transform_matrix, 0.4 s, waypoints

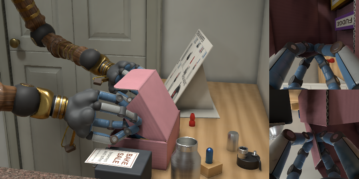R 726 -158 126, 89 37 -28, -6 69 72, 10, tips 0 -16 178, 14 1 178, 1 14 178, -16 -2 178. L 731 74 127, 87 -40 -28, -48 -60 -64, 8, tips 0 13 178, 12 1 178, -2 -15 178, -15 -2 177. Base. Camera 934 -1014 494, -22 93 -30, 97 23 0
right matrix: -0.456 -0.061 0.888 0.726 0.623 0.691 0.367 -0.158 -0.636 0.720 -0.277 0.126; gripper: 0.010; thumb: 0.000 -0.016 0.178; index: 0.014 0.001 0.178; middle: 0.001 0.014 0.178; ring: -0.016 -0.002 0.178
left matrix: -0.094 -0.479 0.873 0.731 -0.693 -0.598 -0.402 0.074 0.715 -0.643 -0.276 0.127; gripper: 0.008; thumb: 0.000 0.013 0.178; index: 0.012 0.001 0.178; middle: -0.002 -0.015 0.178; ring: -0.015 -0.002 0.177
base: 0.000 0.000 0.000

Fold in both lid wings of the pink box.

right matrix: -0.461 -0.061 0.885 0.726 0.620 0.691 0.371 -0.158 -0.635 0.720 -0.281 0.125; gripper: 0.025; thumb: 0.000 -0.025 0.178; index: 0.023 0.000 0.178; middle: 0.001 0.022 0.178; ring: -0.024 -0.001 0.178
left matrix: -0.090 -0.484 0.870 0.732 -0.689 -0.600 -0.406 0.074 0.719 -0.636 -0.280 0.125; gripper: 0.000; thumb: 0.000 0.010 0.176; index: 0.007 0.000 0.175; middle: 0.000 -0.008 0.175; ring: -0.011 0.001 0.175
